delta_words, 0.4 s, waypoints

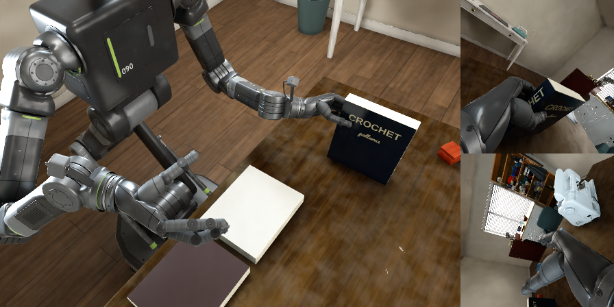R -62 451 316, 93 -15 34, 37 28 -89, 96, tips 15 -12 123, 21 106 124, 4 106 125, -13 107 122, -28 104 102. L 296 712 724, 77 24 -60, -61 0 -79, 28, tips 17 -28 124, 21 -70 125, 4 -70 125, -12 -70 122, -27 -87 110. Camera 887, -4 76 65, 100 5 0

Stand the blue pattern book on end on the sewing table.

R right 0 tipaway 0 L right 32 near 25 tipaway 0 close 15t506459479i499524492m500511497r500505498l500499500
